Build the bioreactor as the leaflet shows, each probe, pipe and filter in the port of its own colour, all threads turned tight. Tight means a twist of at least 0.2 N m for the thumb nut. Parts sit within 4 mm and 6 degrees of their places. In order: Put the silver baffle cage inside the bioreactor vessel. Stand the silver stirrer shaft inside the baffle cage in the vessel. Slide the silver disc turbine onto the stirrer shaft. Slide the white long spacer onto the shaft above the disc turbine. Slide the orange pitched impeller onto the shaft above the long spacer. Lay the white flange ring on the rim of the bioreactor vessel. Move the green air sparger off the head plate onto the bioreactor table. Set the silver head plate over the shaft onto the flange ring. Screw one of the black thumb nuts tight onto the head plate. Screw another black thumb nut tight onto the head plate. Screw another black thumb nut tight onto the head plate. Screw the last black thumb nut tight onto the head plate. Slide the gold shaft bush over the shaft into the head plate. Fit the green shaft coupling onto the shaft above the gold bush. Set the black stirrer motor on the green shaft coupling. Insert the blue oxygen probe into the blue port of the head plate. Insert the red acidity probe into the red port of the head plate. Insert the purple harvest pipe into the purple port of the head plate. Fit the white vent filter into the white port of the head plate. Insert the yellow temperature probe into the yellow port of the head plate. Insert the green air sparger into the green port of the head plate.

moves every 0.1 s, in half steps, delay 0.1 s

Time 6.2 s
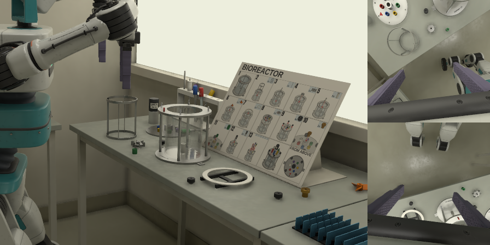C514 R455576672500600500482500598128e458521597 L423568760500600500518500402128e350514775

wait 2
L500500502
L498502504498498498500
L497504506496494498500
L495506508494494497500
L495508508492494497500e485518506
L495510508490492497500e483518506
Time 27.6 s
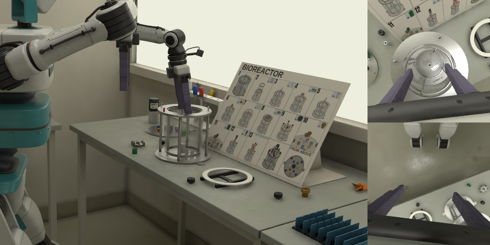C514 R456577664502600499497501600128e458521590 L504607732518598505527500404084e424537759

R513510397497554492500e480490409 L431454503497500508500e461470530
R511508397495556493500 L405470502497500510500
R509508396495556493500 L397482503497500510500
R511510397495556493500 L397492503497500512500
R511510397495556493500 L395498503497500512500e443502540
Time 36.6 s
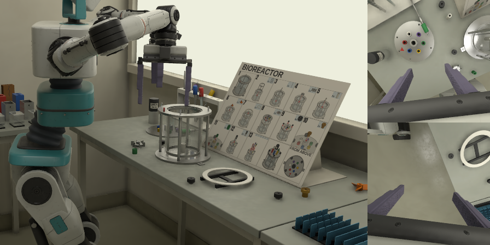C514 R487585643500597474600500501128e453531595 L474597798500600500528500404084e415534845

L509496527502490498460
L520492558507480495460
L529490584509472493460
L535488600509466491464
L539488607511462489500
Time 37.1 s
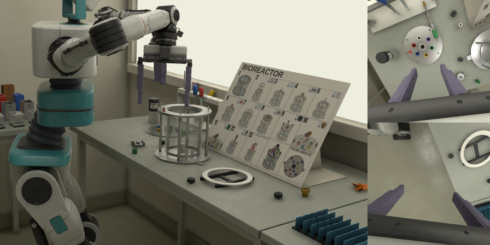C514 R487585643500597474600500501128e453531595 L478596809503600504540502409050e413535847

L537488609511462489500e488498503
L537486607511464489500
L537484607511464489500
L537486609513462489500
L537488609513462489500
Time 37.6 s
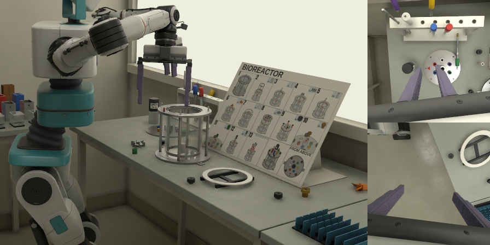C514 R487585643500597474600500501128e453531595 L488592839510598515570504429036e410536847

L537486607511464489500e521492492
L537484605511464489500e527490489
L537484607513462489500e536490484
L537488605513464489500e544492481
L531488588511470491500
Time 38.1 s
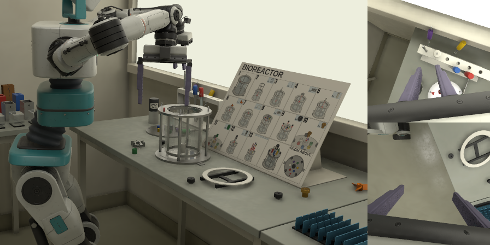C514 R487585643500597474600500501128e453531595 L498588869510595529591502459036e417534845

L523490567509476493500
L514494538
hold
L504500500502500498500
hold
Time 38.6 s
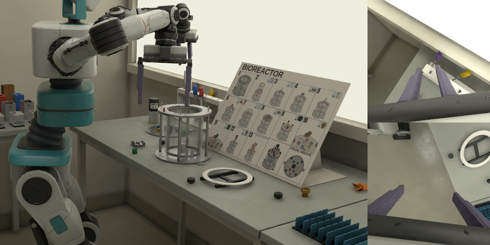C514 R488585643500597474600500501128e453531595 L503586884509593535597500476036e425534841

hold
L500522496
L500542496
L500550498
L500550500
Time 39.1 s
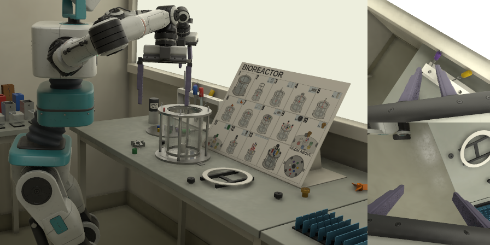C514 R487585643500597474600500501128e453531595 L503591883509593536597500476036e424536842

L500548500
L500544498
L500526500500500500500
L500508500
hold
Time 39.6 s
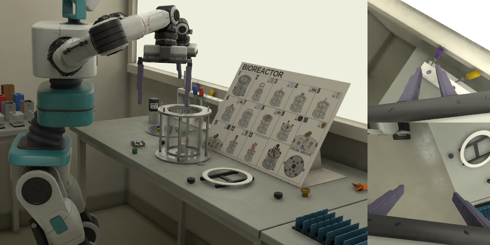C514 R488585643500597474600500501128e453531595 L503603883509593536597500476036e424540843

hold
L500500500500500500464
hold
hold
hold
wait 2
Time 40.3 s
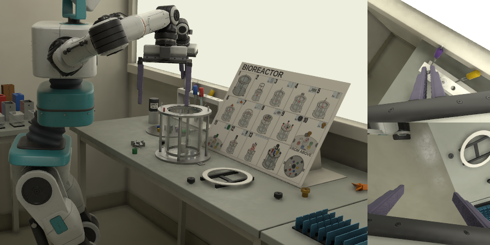C514 R487585643500597474600500501128e453531595 L503603883509593536597500476007e424540843

L500496500e502492498
L502474500e505482494
L502448500
L500430500
L500420500
